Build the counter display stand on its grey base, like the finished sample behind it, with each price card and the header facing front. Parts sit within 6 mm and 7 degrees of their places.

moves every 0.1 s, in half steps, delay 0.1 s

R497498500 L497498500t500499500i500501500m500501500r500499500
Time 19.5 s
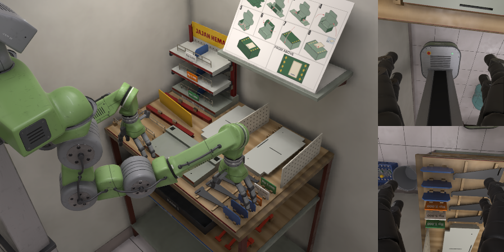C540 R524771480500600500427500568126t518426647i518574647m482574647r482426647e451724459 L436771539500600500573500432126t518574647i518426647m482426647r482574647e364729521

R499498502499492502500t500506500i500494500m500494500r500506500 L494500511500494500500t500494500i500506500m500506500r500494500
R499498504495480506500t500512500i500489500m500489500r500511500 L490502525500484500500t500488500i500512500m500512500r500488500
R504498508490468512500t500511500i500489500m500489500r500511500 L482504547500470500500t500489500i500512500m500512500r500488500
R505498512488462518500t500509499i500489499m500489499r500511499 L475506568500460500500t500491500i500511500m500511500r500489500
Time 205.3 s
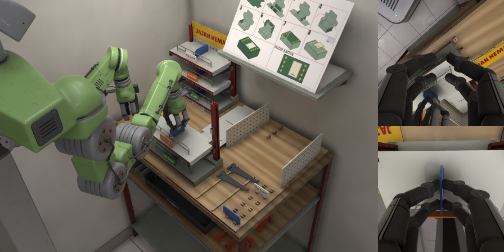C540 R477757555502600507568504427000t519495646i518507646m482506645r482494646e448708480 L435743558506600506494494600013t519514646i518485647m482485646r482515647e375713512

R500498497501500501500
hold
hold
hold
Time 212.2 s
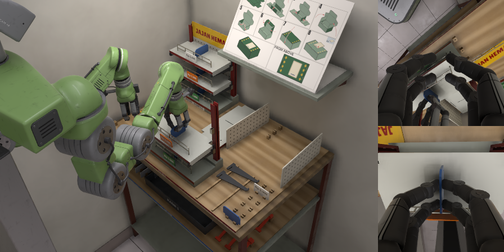C540 R477757555501600508568505427000t519494646i518507645m482506645r482494646e448709480 L435743558506600506494494600013t519514646i518485647m482485646r482515647e375713512

hold
R497496497
hold
hold
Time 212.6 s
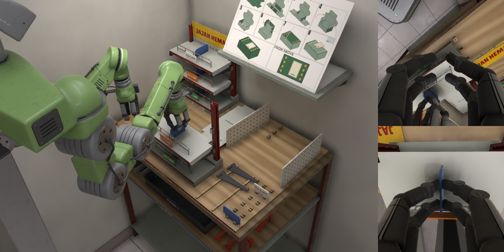C540 R477757555502600508568505427000t519494646i518507645m482506645r482494646e448709480 L435743558506600506494494600013t519514646i518485647m482485646r482515647e375713512

hold
R501500499501500501500
R501500499504498504500
hold
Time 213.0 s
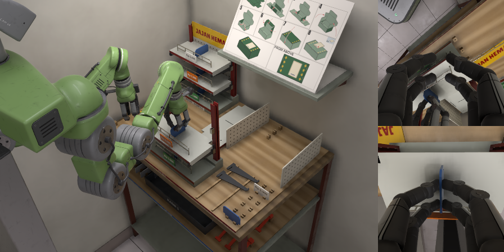C540 R477757555500600509569506428000t519494646i518507645m482506645r482494646e448709479 L435743558506600506494494600013t519514646i518485647m482485646r482515647e375713512

R497498497501500501500
hold
R499498499
hold
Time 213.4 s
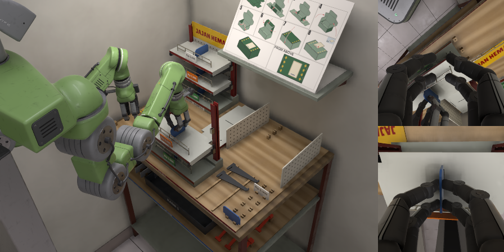C540 R477757555500600509569507428000t519494646i518507645m482506645r482494646e448709479 L435743558506600506494494600013t519514646i518485647m482485646r482515647e375713512

R500502497
R499504496501500501500
R497504494
R499502496
R499502499
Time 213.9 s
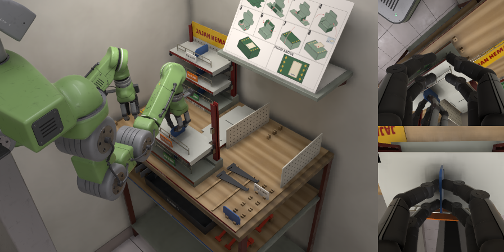C540 R477758555499599510569508428000t519494646i518507645m482506645r482494646e448710478 L435743558506600506494494600013t519514646i518485647m482485646r482515647e375713512

R496500501
hold
R496500501
R499500499
